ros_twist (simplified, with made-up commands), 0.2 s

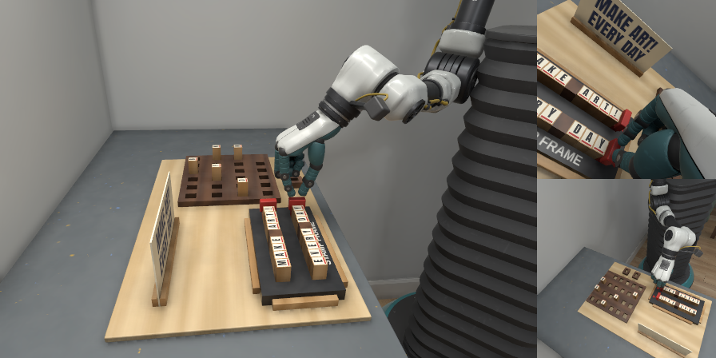R 481 -322 81, 0 0 -100, 71 -70 0, 0, tips 15 37 124, 16 57 126, 6 44 74, -10 40 66, -22 39 60. Base. Camera 968 -14 387, -71 -54 -45, -62 79 3

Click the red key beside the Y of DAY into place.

twist: {linear: {x: -0.006, y: 0.000, z: -0.013}, angular: {x: 0.00, y: 0.00, z: 0.00}}
gripper: {position: 0.001}
thumb: {thumb_x: 0.000, thumb_y: 0.000, thumb_z: 0.000}
index: {index_x: 0.000, index_y: 0.000, index_z: 0.000}
middle: {middle_x: 0.000, middle_y: 0.000, middle_z: 0.000}
ring: {ring_x: 0.000, ring_y: 0.000, ring_z: 0.000}
little: {little_x: 0.000, little_y: 0.000, little_z: 0.000}
cmd_vel: {linear: {x: 0.000, y: 0.000}, angular: {z: 0.00}}
